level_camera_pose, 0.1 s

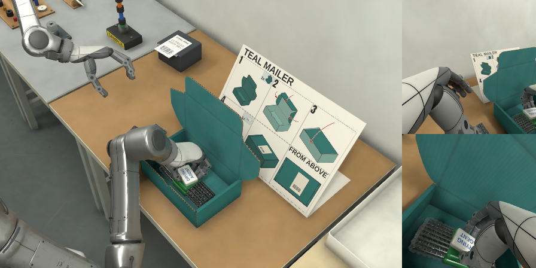R -40 992 762, 1 100 0, 87 -1 48, 34, tips 14 24 134, 25 74 135, 7 74 136, -10 75 131. L -236 832 953, 49 81 -33, -79 26 -55, 71, tips 11 -7 134, 25 -94 136, 7 -94 136, -11 -95 132. Base. Camera 1047, 0 74 67, 100 0 0
R490748441501600500587499548034t500500500i500500500m500500500r500500500 L441708488549581467421526445071t500500500i500500500m500500500r500500500 B500500500

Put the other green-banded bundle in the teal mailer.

R490748440501600500587499548033t500499500i500501500m500501500r500501500 L441708488549581467421526445057t501492500i500508500m500509499r500508500
